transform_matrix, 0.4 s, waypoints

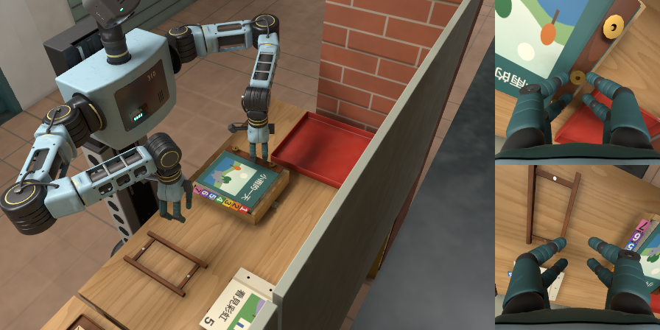R 377 -195 154, 1 0 -100, -32 95 0, 30, tips 19 -23 131, 19 23 131, -19 23 131, -19 -24 131. L 415 148 94, 0 0 -100, -53 85 0, 20, tips 19 18 132, 19 -18 131, -19 -16 131, -19 15 131. Base. Camera 954 -671 1048, -41 57 -71, 84 54 -5
right matrix: -0.947 -0.321 0.005 0.377 -0.321 0.947 0.000 -0.195 -0.005 -0.001 -1.000 0.154; gripper: 0.030; thumb: 0.019 -0.023 0.131; index: 0.019 0.023 0.131; middle: -0.019 0.023 0.131; ring: -0.019 -0.024 0.131
left matrix: -0.845 -0.534 -0.003 0.415 -0.534 0.845 -0.001 0.148 0.003 0.001 -1.000 0.094; gripper: 0.020; thumb: 0.019 0.018 0.132; index: 0.019 -0.018 0.131; middle: -0.019 -0.016 0.131; ring: -0.019 0.015 0.131
base: 0.000 0.000 0.000

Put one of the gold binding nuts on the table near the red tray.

right matrix: -0.947 -0.321 0.005 0.377 -0.321 0.947 0.000 -0.195 -0.005 -0.001 -1.000 0.153
left matrix: -0.711 -0.703 -0.005 0.412 -0.703 0.711 -0.004 0.151 0.006 0.001 -1.000 0.094; gripper: 0.002; thumb: 0.019 0.007 0.127; index: 0.019 -0.002 0.125; middle: -0.019 -0.001 0.125; ring: -0.019 0.001 0.125
